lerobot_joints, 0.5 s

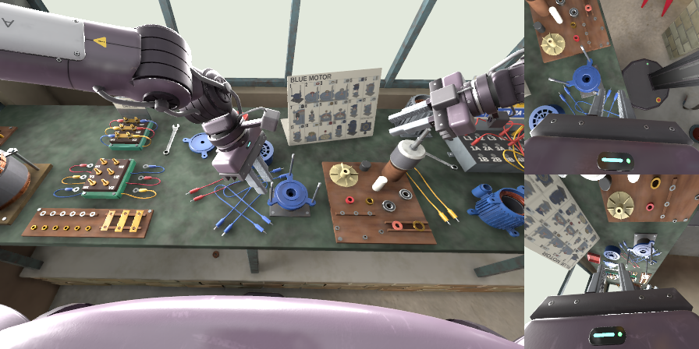R joints 134 78 -124 104 -59 35 38, 510 -283 255, 28 61 -74, -96 10 -28, 24. L joints 133 33 -127 121 -32 34 -102, 379 9 201, -16 -45 -88, -94 33 0, 23. Torso joints 637. Base. Head 2 55. Camera 127 3 589, 58 2 -82, 4 -100 0
{"right_j1.pos": 133.7, "right_j2.pos": 77.8, "right_j3.pos": -124.5, "right_j4.pos": 103.7, "right_j5.pos": -59.0, "right_j6.pos": 35.4, "right_j7.pos": 37.9, "right_grip.pos": 22, "left_j1.pos": 132.8, "left_j2.pos": 33.1, "left_j3.pos": -127.3, "left_j4.pos": 120.8, "left_j5.pos": -32.0, "left_j6.pos": 34.1, "left_j7.pos": -102.5, "left_grip.pos": 21, "t1.pos": 636.6, "forward.pos": 0.0, "left.pos": 0.0, "turn_left.pos": 0.0, "pan.pos": 2.1, "tilt.pos": 54.6}

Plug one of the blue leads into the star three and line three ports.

{"right_j1.pos": 133.7, "right_j2.pos": 77.8, "right_j3.pos": -124.5, "right_j4.pos": 103.6, "right_j5.pos": -59.0, "right_j6.pos": 35.5, "right_j7.pos": 37.7, "right_grip.pos": 22, "left_j1.pos": 132.8, "left_j2.pos": 32.9, "left_j3.pos": -127.3, "left_j4.pos": 120.7, "left_j5.pos": -32.0, "left_j6.pos": 34.1, "left_j7.pos": -102.3, "left_grip.pos": 21, "t1.pos": 636.6, "forward.pos": 0.0, "left.pos": 32.0, "turn_left.pos": 0.0, "pan.pos": 2.1, "tilt.pos": 54.6}
